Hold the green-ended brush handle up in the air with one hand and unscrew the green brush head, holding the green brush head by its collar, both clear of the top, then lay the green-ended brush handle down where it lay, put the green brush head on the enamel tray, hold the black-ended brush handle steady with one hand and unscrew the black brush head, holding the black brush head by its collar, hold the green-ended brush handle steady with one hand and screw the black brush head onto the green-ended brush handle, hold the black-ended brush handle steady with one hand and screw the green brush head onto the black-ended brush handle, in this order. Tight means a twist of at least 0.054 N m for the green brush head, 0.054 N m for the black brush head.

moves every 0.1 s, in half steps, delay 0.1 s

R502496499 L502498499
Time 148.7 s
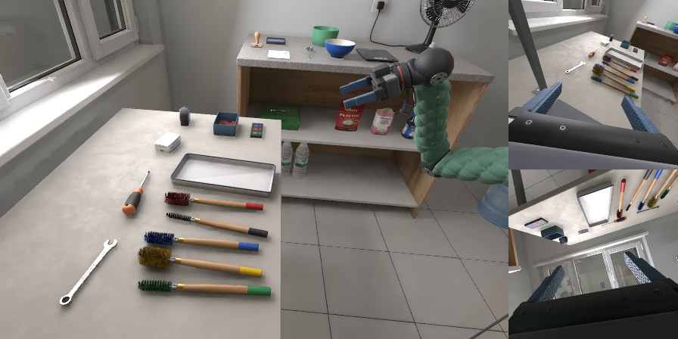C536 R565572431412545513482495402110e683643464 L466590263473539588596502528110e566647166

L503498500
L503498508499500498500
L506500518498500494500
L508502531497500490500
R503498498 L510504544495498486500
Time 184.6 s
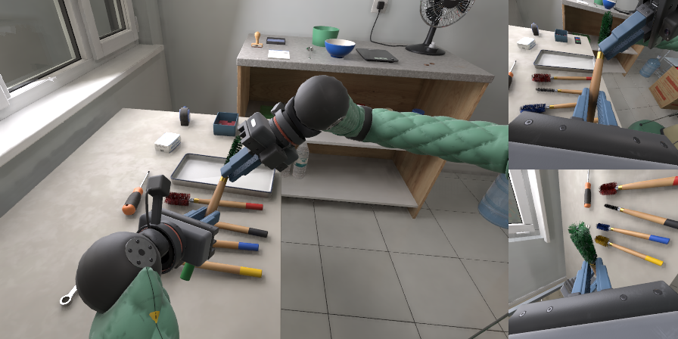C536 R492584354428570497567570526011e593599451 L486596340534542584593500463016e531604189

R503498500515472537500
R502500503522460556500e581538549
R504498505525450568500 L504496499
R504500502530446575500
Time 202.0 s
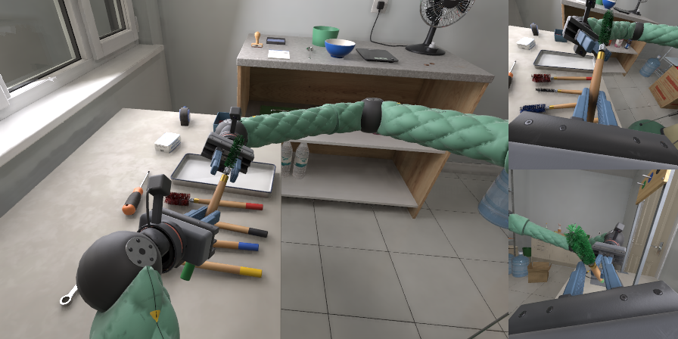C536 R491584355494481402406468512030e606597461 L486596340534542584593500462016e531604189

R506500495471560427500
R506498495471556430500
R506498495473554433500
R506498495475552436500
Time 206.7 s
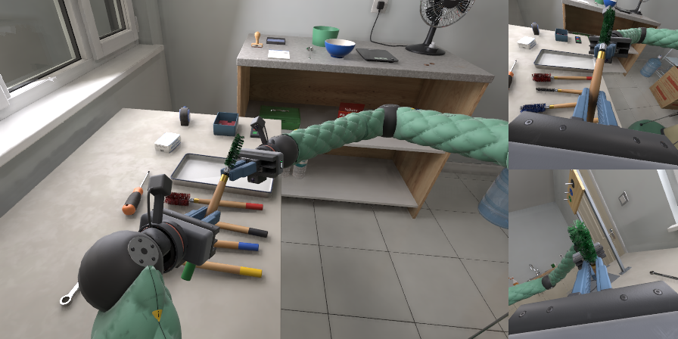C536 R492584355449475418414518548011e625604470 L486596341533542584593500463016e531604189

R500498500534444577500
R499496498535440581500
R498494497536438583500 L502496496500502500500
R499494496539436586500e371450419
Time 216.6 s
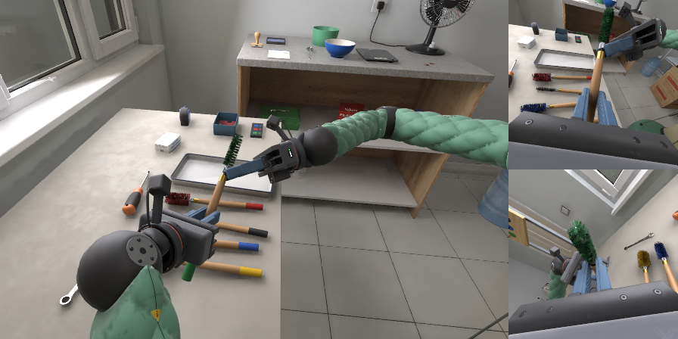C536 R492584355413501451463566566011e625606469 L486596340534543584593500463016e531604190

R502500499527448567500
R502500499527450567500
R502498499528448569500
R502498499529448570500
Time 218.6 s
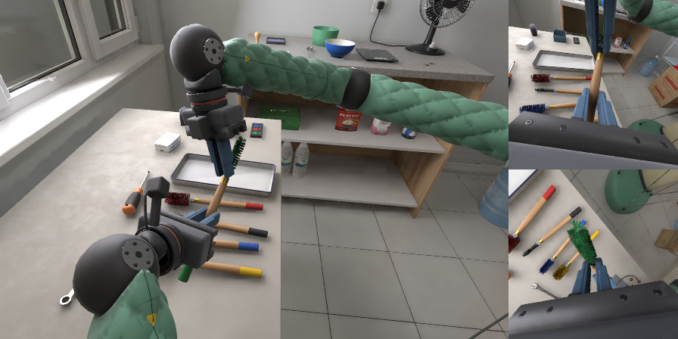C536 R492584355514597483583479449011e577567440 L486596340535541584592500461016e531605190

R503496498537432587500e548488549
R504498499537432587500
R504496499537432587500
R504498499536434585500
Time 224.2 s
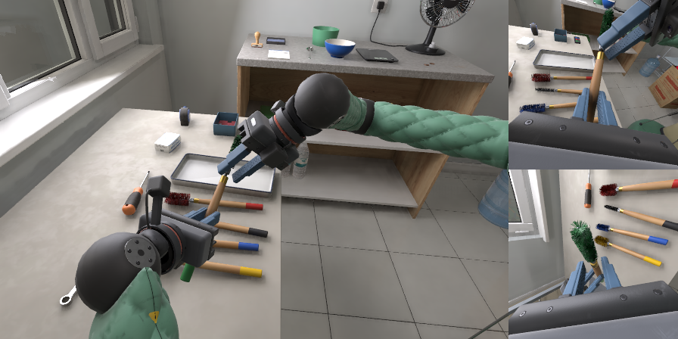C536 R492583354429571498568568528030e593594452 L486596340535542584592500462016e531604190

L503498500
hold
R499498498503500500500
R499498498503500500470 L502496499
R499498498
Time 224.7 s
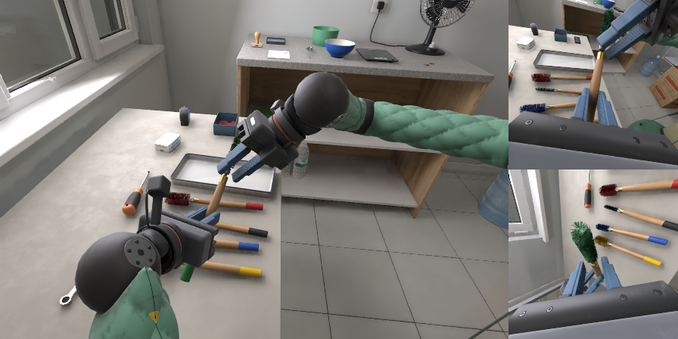C536 R492583354429571498567568528030e593594452 L486596340534542584593500462016e531604190

hold
hold
R502496499502496506500
R502496499508484521500
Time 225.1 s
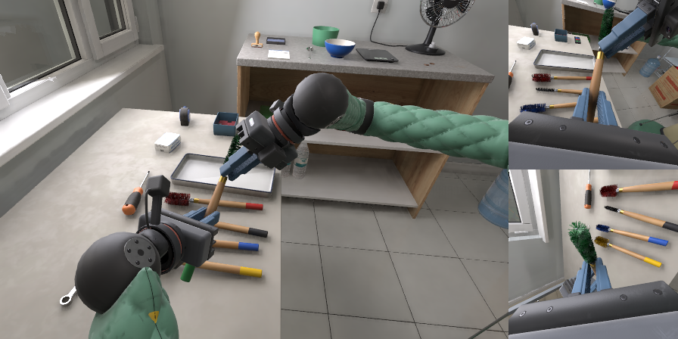C536 R491583354429571499567568529011e593594452 L486596340534542584593500462016e531604190

R503498500516470538500
R502500503522456556500e582536551
R502500503527446570500 L503496500
R502500503529442573500
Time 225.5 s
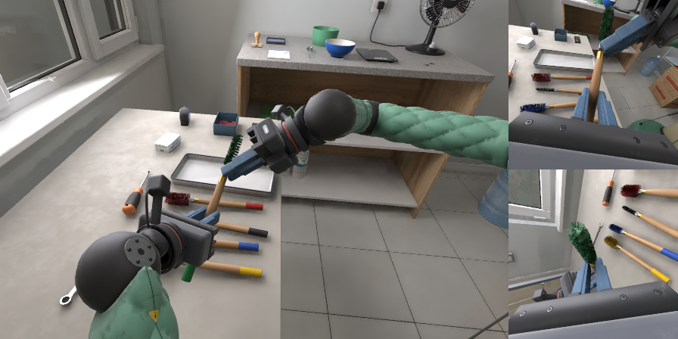C536 R491583354415552489542578546011e603598458 L486596340534542584593500462016e531603190

R503498500528444571500e598536542
R502500499529444570500
R502500499528446569500 L502496496
R502502499527448567500
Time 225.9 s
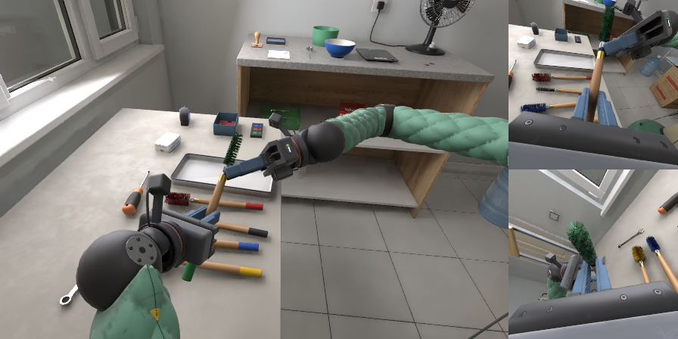C536 R492583354410510458478572566011e623604468 L486596341534543584593500463016e531603190

R502500499528448569500
R502498499527450567500
R502498499527448567500
R502498499529446570500
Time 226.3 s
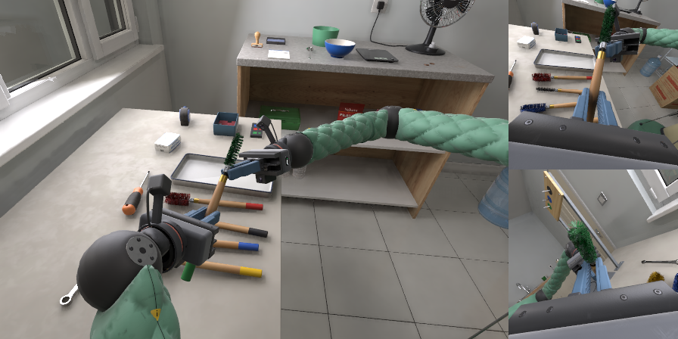C536 R492583355433482428427536559011e629606470 L486596341534543584593500463016e531603190

R502500499531444572500e425488469 L502496496
R500498497532442573500
R500496497533442575500
R499494496535438581500e377472431
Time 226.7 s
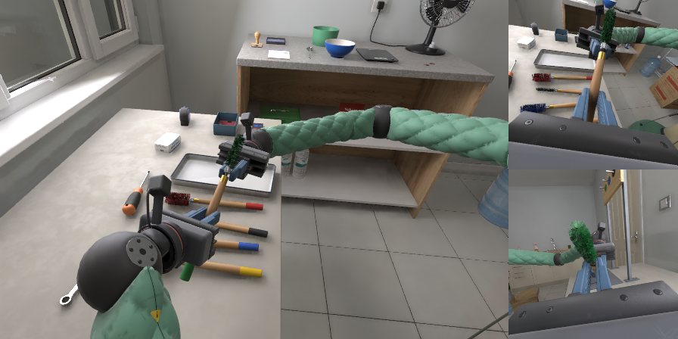C536 R492584355479476405405482526011e616604465 L486596341534542584593500463016e531604189

R499494496536436583500
R501494494537432587500
R501494494538432589500e381428416
R502492493537434587500
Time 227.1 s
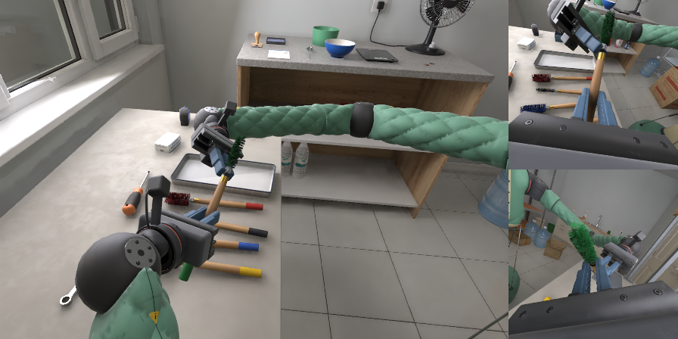C536 R491584355531504405433431475011e593595451 L485596340534542584593500462016e531604189

R504490495540434588500
R504492495539434586500
R502492496537434587500
R502494496538432589500
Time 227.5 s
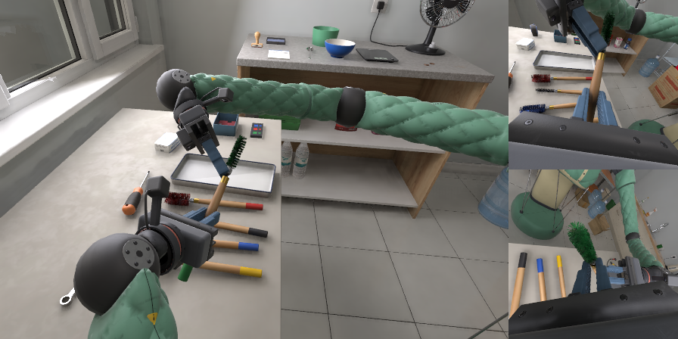C536 R491584355552554434502422438011e578579440 L486596340535541584592500462016e531604189

R503494498538432589500 L502498503
R503494498537432587500e505450506
R503494498538432589500
R503494498537434587500
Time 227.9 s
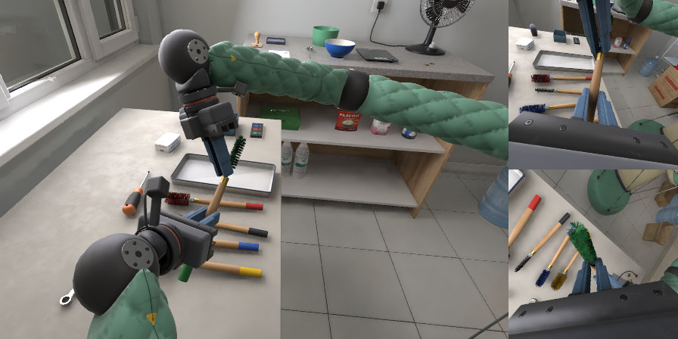C536 R491583355526593475573464441011e576566439 L486596340535541584592500461016e531604190

R503494498536434585500
R503496498537430587500
R505496496537432584500 L503498500
R503498498535434584500
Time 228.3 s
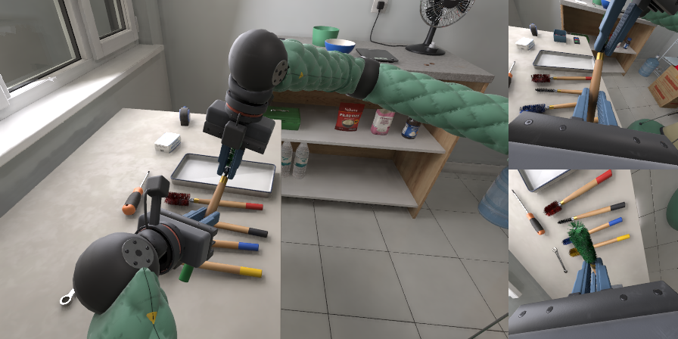C536 R492583355469595501594531484011e586562449 L486596340535542584592500461016e531604190

R504498499536432585500e583538568
R504498499530440575500e577556557 Le498504511
R506498498526452558500
R503498498515470537500
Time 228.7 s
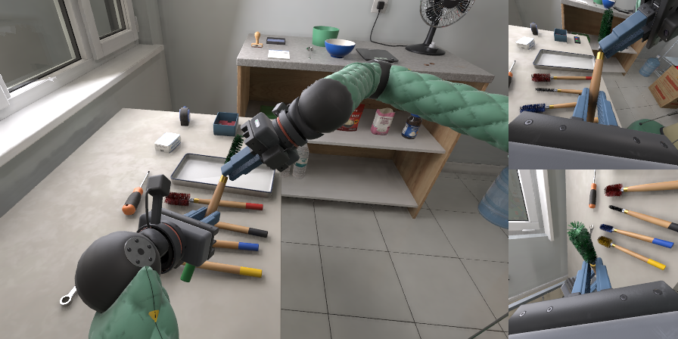C536 R492583355422562495557575534011e602568462 L486596340535542584592500462016e531603190

R502498496506488515500
hold
hold
R502498499498500501519
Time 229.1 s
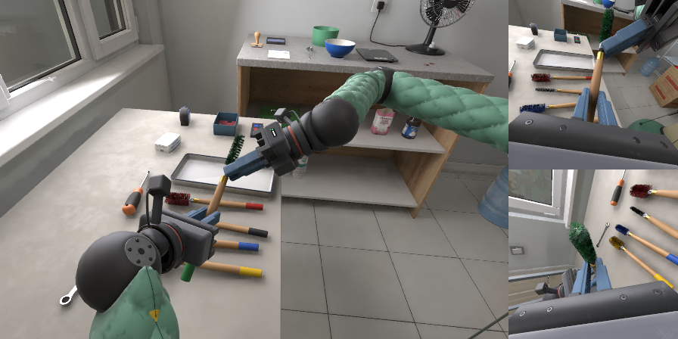C536 R492583355413549489539580546011e607573465 L486596340535542584592500462016e531604190

hold
L502496499
L502496499502500499500
hold
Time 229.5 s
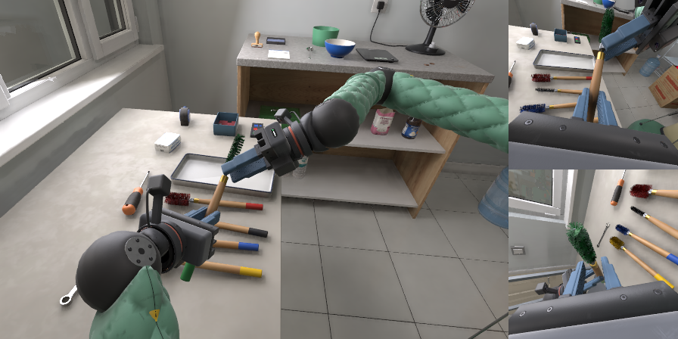C536 R492583355413548489539580545030e608573466 L486596340535542584592500462016e531604190

R500494497498506487500
R499492496493518470500
R498490494485536449500
R498494494475554429500 L502498496
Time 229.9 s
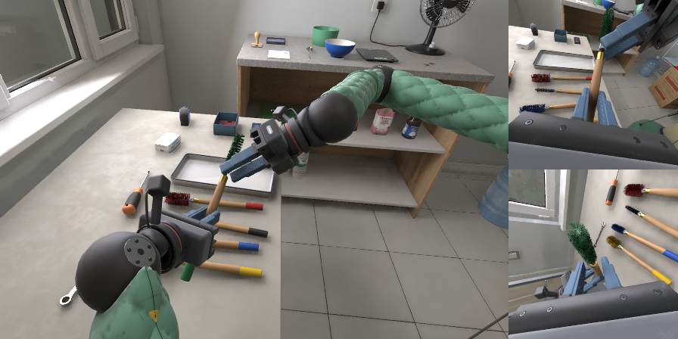C536 R492583355418556492549577541030e604571463 L486596340535542584592500462016e531604190

R499494496468566417500
R500494497466570413500
R502496499466570413500
R502496499465572412500e433474433 Le498508511
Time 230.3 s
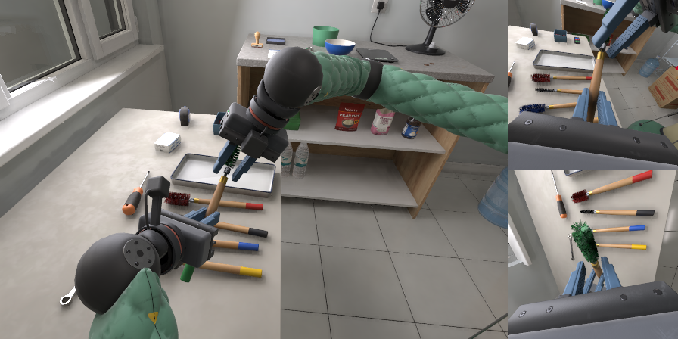C536 R491583354459591504591542497030e587563450 L486596340535541584592500462016e531604190

R500498500467570415500e448470444 L503496500
R501492502467570415500e461470454
R501498502464570415500e467508462
R500496503464570417500
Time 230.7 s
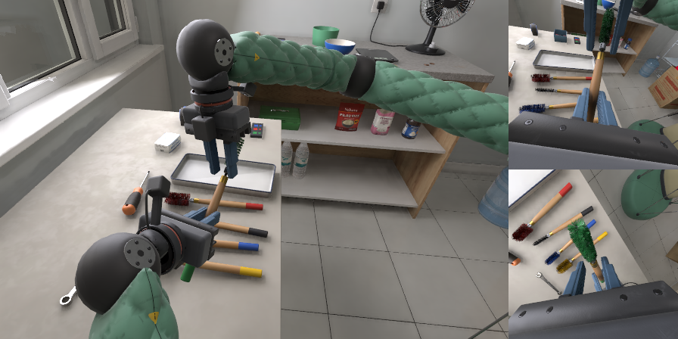C536 R491583354519597485582476448030e577557439 L486596340535541584592500462016e531604190

R501500502464570415500
R501500502464568415500
R504502502464568415500
R504502502464570415500e533586531
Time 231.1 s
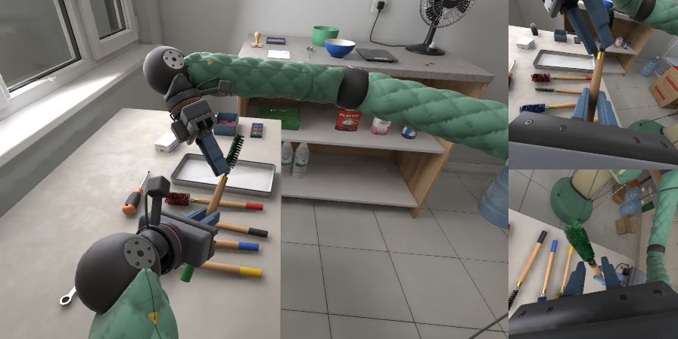C536 R490582354552566446520429433030e575567438 L486596340535541584592500462016e531605190

R506500501464570417500
R506498501464570417500
R506502501463572413500e590578568
R504500499463572413500 L500496497
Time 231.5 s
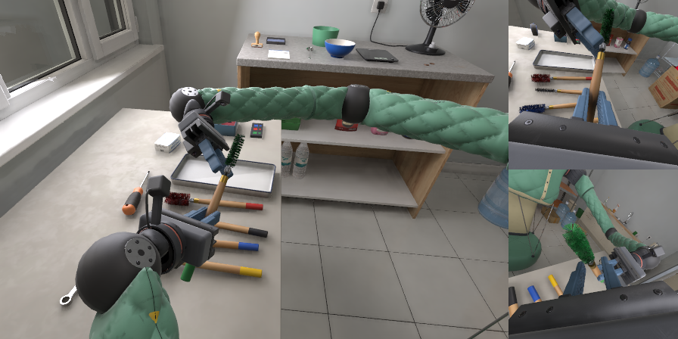C536 R491583355541517410445426461030e587583449 L486596340535542584592500462016e531604190

R506500501464570417500 L500496497
R506500498465568419500
R506500498469564424500
R505500496471562427500
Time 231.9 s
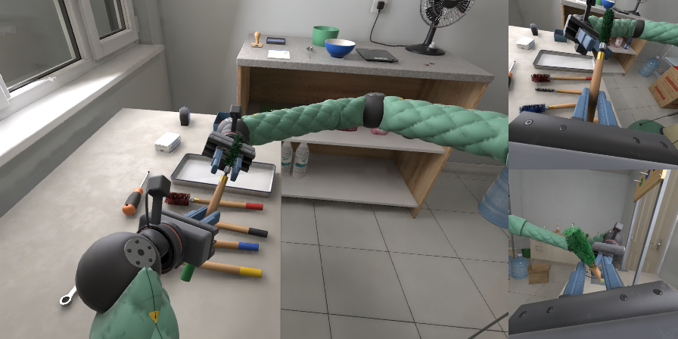C536 R491583355491482402405472514030e610593464 L486596340535542584592500462016e531604190

R506498495472560431500
R506498495472558431500
R506498495475554436500
R505498494475552436500
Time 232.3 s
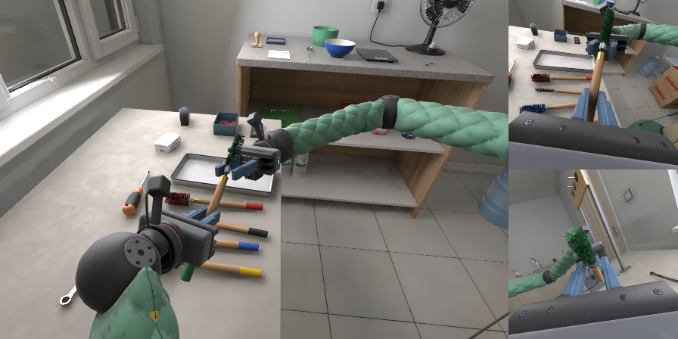C536 R491583355442481421419526553030e626598471 L486596340535542584592500462016e531604190

R505498494476552438500e491550482
R506496495476552438500e468506484
R505492496475554439500e445474483
R504492495475554439500e424464474
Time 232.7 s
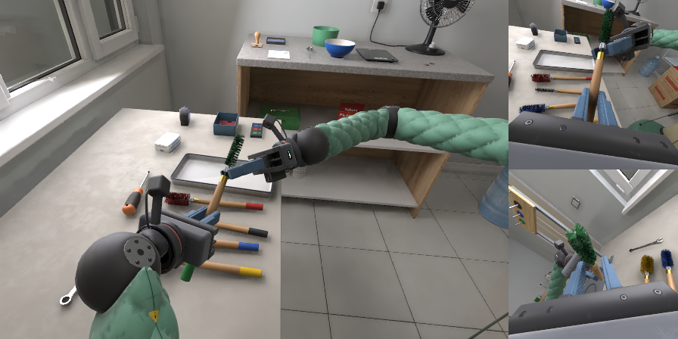C536 R492584355414504450464565567030e626605469 L486596340535542584592500462016e531604190

R504492495475554436500
R504492495473556430500
R504494495474558427500e384464437
R504492495476554433500
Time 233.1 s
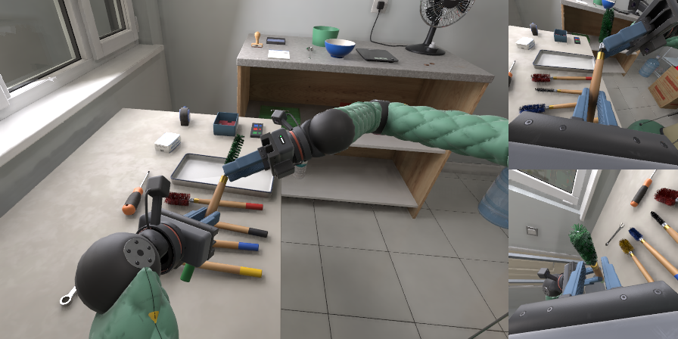C536 R492583355410539481523580555030e610599463 L486596340535541584592500462016e531604190

R504490495481544447500
R505492496488526467500
R503492498497512485500 L503496500
hold
